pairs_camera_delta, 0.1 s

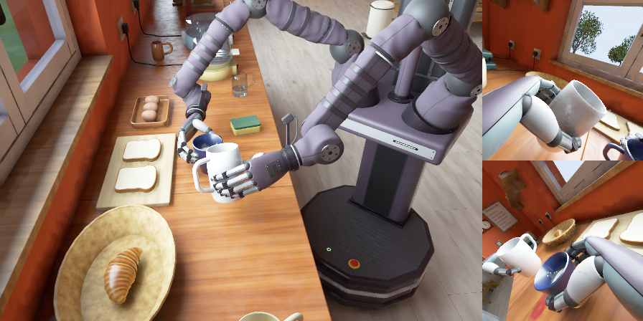R -97 -32 1123, 60 67 -43, -79 39 -48, 72, tips 15 -1 140, 21 87 141, 4 86 140, -12 85 136, -27 85 121. L -34 32 956, -76 22 61, 54 -32 78, 80, tips 17 4 140, 21 -90 141, 4 -91 141, -13 -91 136, -27 -88 120. Camera 737, -2 -79 -62

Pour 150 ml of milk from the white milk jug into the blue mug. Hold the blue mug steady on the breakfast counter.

R: position x=+0 y=+0 z=+0 rotation rx=+0.1 ry=+0.0 rz=+0.0 grip=-15 thumb thumb_x=+1 thumb_y=+15 thumb_z=+0 index index_x=+0 index_y=-10 index_z=-1 middle middle_x=+0 middle_y=-3 middle_z=-1 ring ring_x=+1 ring_y=-3 ring_z=-1 little little_x=+0 little_y=+0 little_z=+0 | L: position x=+22 y=+31 z=-43 rotation rx=+5.7 ry=-8.6 rz=-0.5 grip=-15 thumb thumb_x=+1 thumb_y=-36 thumb_z=-2 index index_x=-1 index_y=+20 index_z=-2 middle middle_x=+0 middle_y=+10 middle_z=-1 ring ring_x=+1 ring_y=+5 ring_z=+0 little little_x=+0 little_y=+0 little_z=+0
